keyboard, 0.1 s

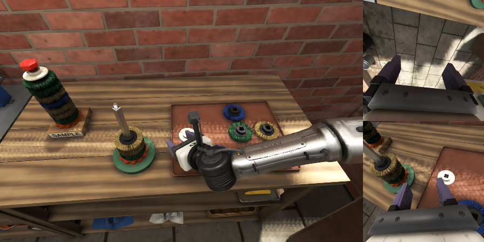R -4 454 298, -47 50 73, 84 0 54, 56. L -410 234 67, 0 100 0, 100 0 6, 94. Camera 580, 0 77 64, 100 0 0

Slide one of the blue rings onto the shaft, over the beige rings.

R> d21 f8 w3 e1
